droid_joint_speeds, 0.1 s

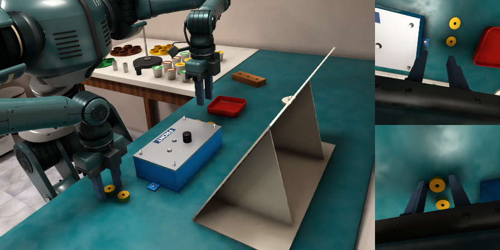R joints 87 53 -112 130 -107 73 -100, 318 -185 16, -1 0 -100, 1 100 0, 40. L joints 94 45 -97 119 -89 85 -107, 386 153 118, 0 0 -100, 1 100 0, 35. Torso joints 412. Base. Camera 806 -548 487, -50 72 -49, 84 54 -7

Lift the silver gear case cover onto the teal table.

[0.00, 0.00, 0.00, 0.00, 0.00, 0.00, 0.00, 0.63, -0.05, -0.71, 0.08, -0.44, 0.03, 0.03, 0.27, 0.68, 0.000, 0.000, 0.000, 0.00]
